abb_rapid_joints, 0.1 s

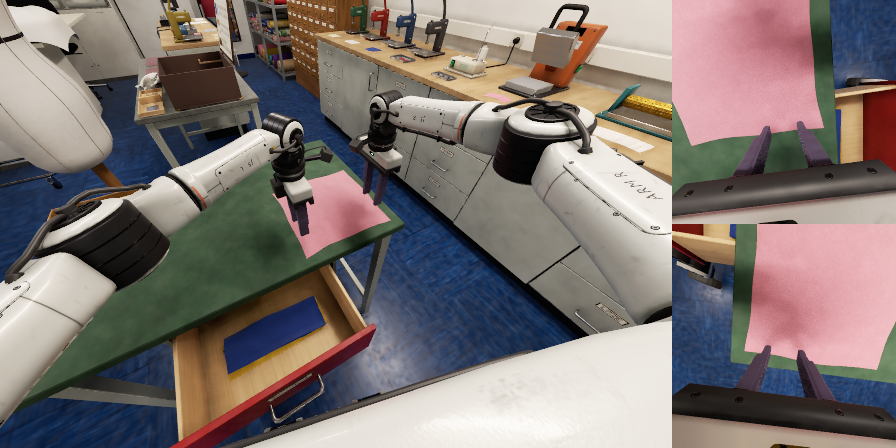R joints 89 23 -104 44 -80 79 -84, 626 -257 826, 0 1 -100, 97 24 0, 48. L joints 78 -6 -77 43 -108 91 152, 564 -24 826, 0 0 -100, -97 -25 0, 48. Torso joints 323. Base. Head -14 49. Camera 146 -19 1289, 64 -16 -75, -25 -97 0
T_ROB_R: MoveAbsJ [88.9,22.7,-104.1,43.7,-79.7,79.4,-83.9], vmax, fine, tool0;
T_ROB_R: g_MoveTo 48.1;
T_ROB_L: MoveAbsJ [77.8,-6.4,-77.0,43.2,-108.5,90.6,152.4], vmax, fine, tool0;
T_ROB_L: g_MoveTo 48.1;
Set_torso [323.2];
Set_base [0.0,0.0,0.0];
Set_head [-14.3,48.8];

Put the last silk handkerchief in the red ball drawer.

T_ROB_R: MoveAbsJ [87.1,21.3,-104.1,41.2,-80.0,78.1,-85.0], vmax, fine, tool0;
T_ROB_L: MoveAbsJ [76.7,-7.1,-77.6,40.9,-109.0,88.8,151.1], vmax, fine, tool0;
Set_head [-14.3,48.7];
